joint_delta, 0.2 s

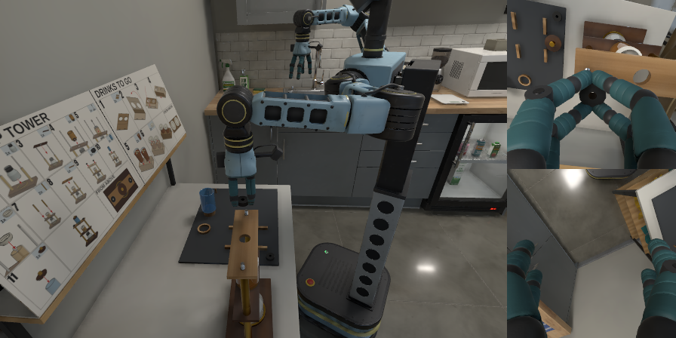R joints 149 43 -121 113 -48 89 147, 378 -160 478, 0 0 -100, 0 100 0, 112, tips 19 -66 131, 19 66 131, -19 66 131, -19 -66 131. L joints 81 133 -77 103 -83 95 100, 162 626 349, 0 0 -100, -62 79 -1, 0, tips 19 7 131, 19 -6 131, -19 -6 130, -19 8 130. Torso joints 782. Base. Camera -142 1022 719, 49 -71 -50, -84 -55 -3

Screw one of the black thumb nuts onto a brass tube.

R500499500499500500500500 L485482495355488502453500t499495498i500508497m500505498r500495498 B500500500
